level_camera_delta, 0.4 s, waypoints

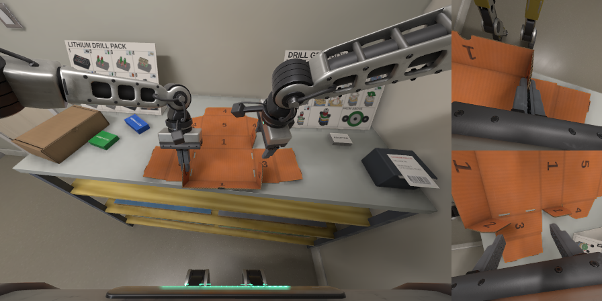R 110 324 307, -1 96 28, -12 -28 95, 78. L -126 394 264, -1 92 -39, -100 0 2, 2. Base. Head 0 50. Camera 1322, 0 77 64, 100 0 0

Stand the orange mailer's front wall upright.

R499508493503515503500 L501508519466500501498 B500500500 E500499
